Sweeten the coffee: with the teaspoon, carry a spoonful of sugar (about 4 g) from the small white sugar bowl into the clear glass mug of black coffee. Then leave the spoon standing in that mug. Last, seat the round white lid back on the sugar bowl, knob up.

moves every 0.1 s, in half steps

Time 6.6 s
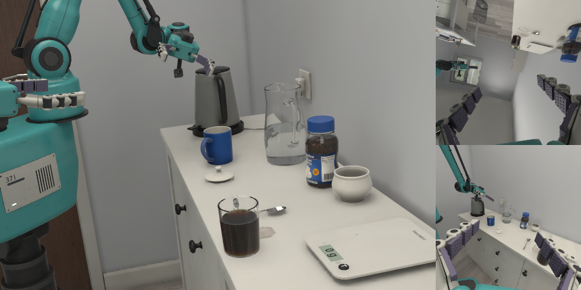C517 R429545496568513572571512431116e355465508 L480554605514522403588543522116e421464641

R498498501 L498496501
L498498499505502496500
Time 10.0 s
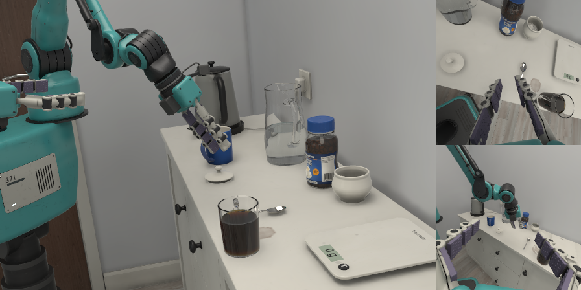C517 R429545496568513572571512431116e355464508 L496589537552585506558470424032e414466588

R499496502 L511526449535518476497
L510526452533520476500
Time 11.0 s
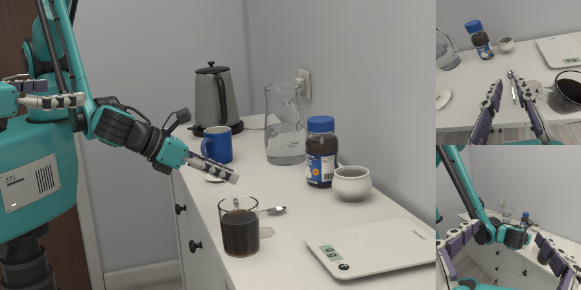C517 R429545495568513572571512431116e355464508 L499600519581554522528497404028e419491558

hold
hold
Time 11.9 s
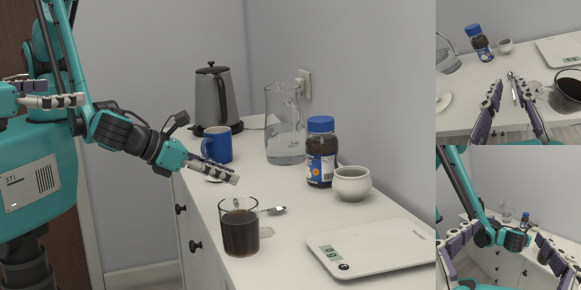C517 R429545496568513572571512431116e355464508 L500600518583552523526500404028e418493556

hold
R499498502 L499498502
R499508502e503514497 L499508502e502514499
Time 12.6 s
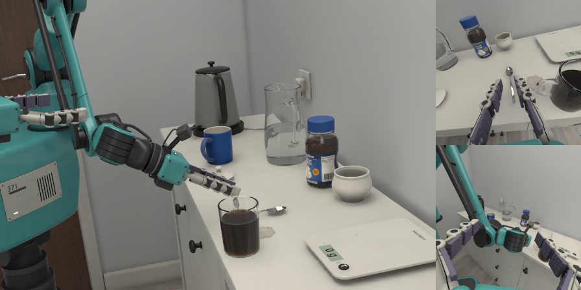C517 R429552495568513572571512431116e356471507 L500608518583552523526500404028e419500556

R499548504e503552497 L499548502e502552499
R499542504e502548499 L499542504e500548500
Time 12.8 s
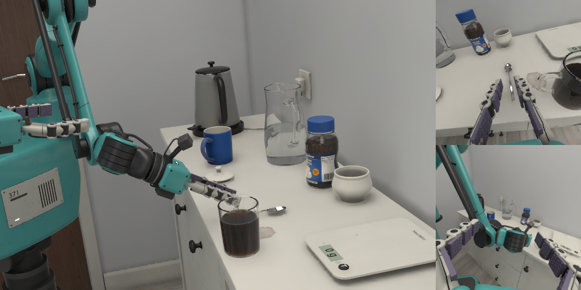C517 R429558496568513572571512431116e356475506 L500614518583551523526500404028e419504555

R499536502e501546502 L499536504e501544502
R501524502e496538509 L501524502e498534507
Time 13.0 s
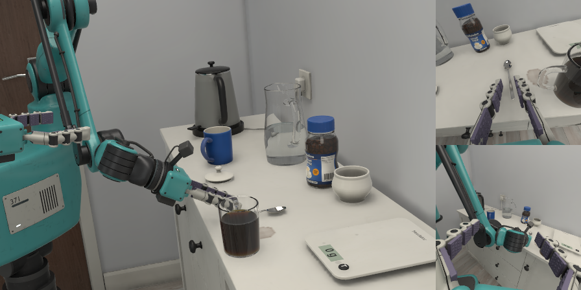C517 R429561495568513572571512431116e356479507 L500617519583551523526500404028e419508556

hold
R499500504
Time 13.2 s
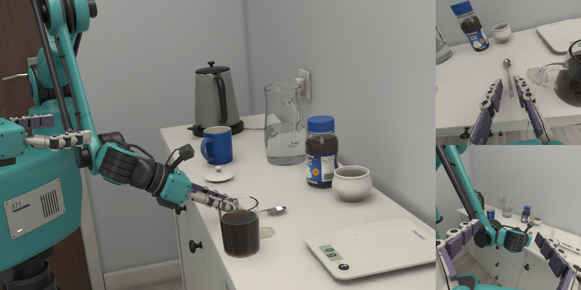C517 R429562495568513572571512431116e355482508 L500618518583552523526500404028e419510556

hold
hold
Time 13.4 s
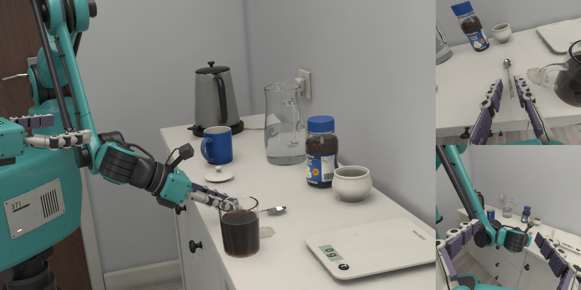C517 R429562496568513572571512431116e355482508 L500618518583552523526500404028e418510557

hold
hold
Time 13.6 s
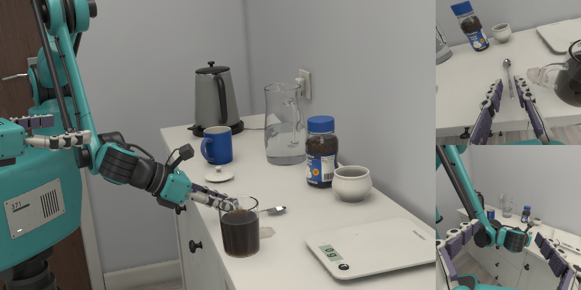C517 R429562496568513572571512431116e355482508 L500618518583552523526500404028e419510556

L508514506500500500493
L516530506
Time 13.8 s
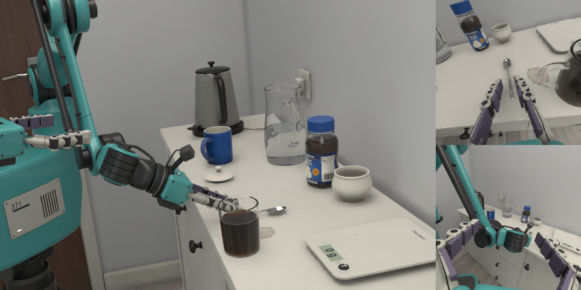C517 R429562496568513572571512431116e355482508 L500619519583551523526501404028e419511556

L516534506
L509524504
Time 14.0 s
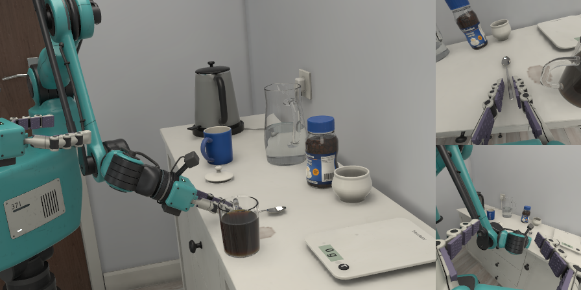C517 R429562495568513572571512431116e355482508 L502623519583551523526501404021e421514555

L503510503
hold
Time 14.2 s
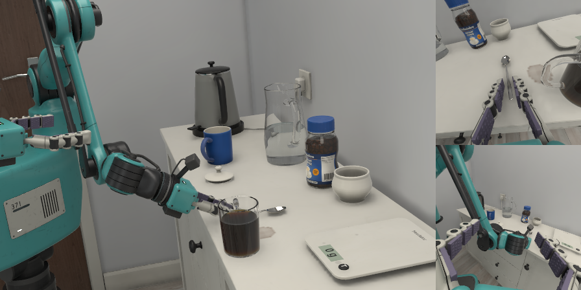C517 R429562496568513572571512431116e355482508 L502623519583551523526500404021e421515554

L501500504498502501500
L501500504498502501479
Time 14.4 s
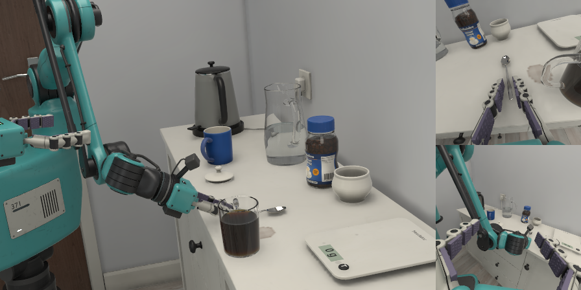C517 R429562496568513572571512431116e355482508 L502624519583551522526500403021e421515554

hold
hold
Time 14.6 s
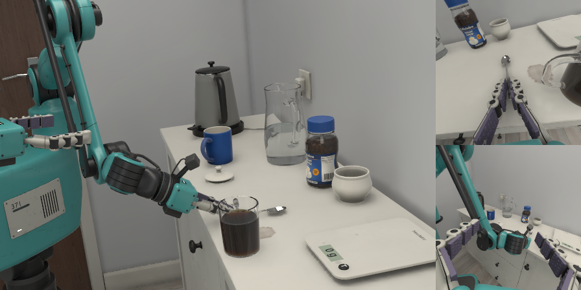C517 R429562496568513572571512431116e355482508 L502624519583551522525500403008e421515555

hold
L501496502
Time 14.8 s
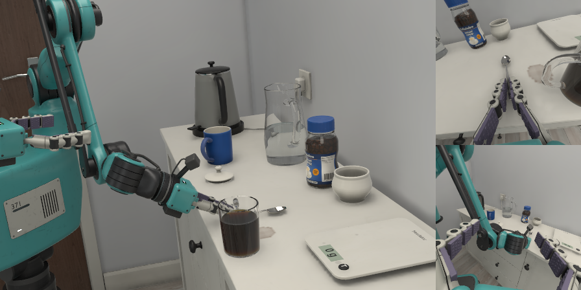C517 R429562496568513572571512431116e355482508 L502624519583551522525500403007e421515555

L502484506
L506464513501500502500
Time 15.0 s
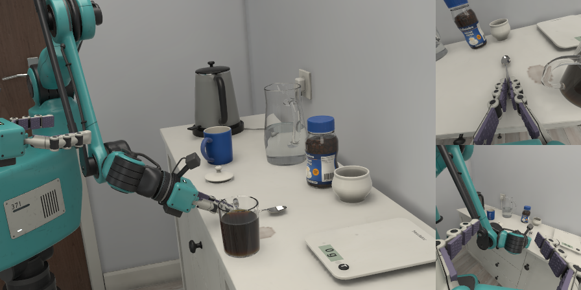C517 R429562495568513572571512431116e355482508 L503623519583551522525500403007e421514555

L515438533498502509500
L526422551498506517500
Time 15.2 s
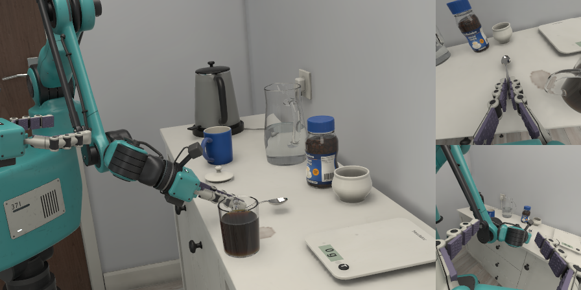C517 R429562495568513572571512431116e355482508 L504617522581554521525501403007e421510558

L536414565497510526500
L546416570496512532500
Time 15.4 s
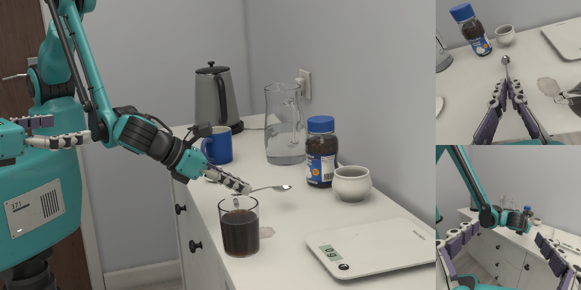C517 R429562496568513572571512431116e355482508 L508609528577562519522502402007e421501567

L553418566495514535500
L562424560495514536500
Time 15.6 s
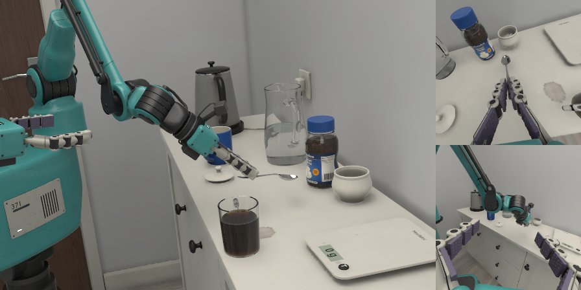C517 R429562496568513572571512431116e355482508 L513602533569570515517503402007e421492577

L568428550495514536500
L573434540495514536500
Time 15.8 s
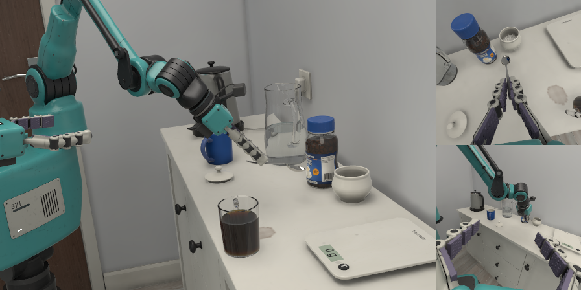C517 R429562496568513572571512431116e355482508 L519596538561579511513504401007e420487585

L576440529495516536500
L582444519493516535500
